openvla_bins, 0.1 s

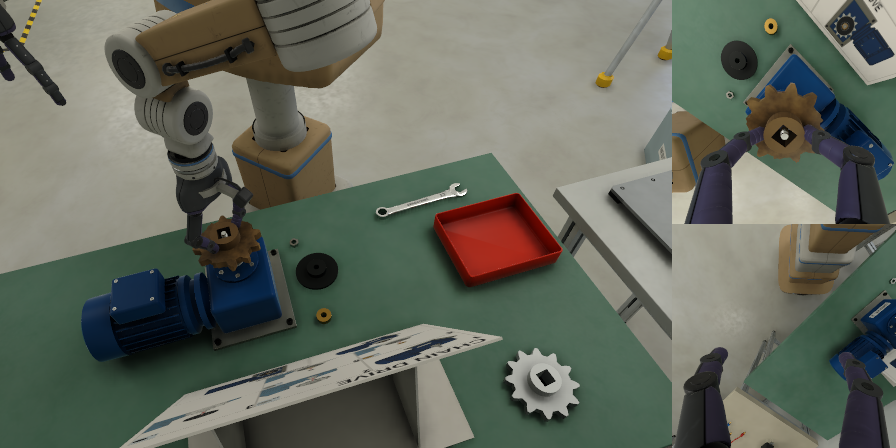R -504 -231 715, 6 63 77, 84 39 -38, 126, tips 0 -74 146, 0 74 147. L -180 15 697, 5 63 77, -49 69 -53, 39, tips 0 28 145, 0 -27 146. Base. Camera 718, -6 -63 -77

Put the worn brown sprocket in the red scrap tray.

128 128 128 128 128 128 255 128 128 128 128 128 128 127 123 122 128 128 128 49 128 128 128 128 128 129 128 128 128
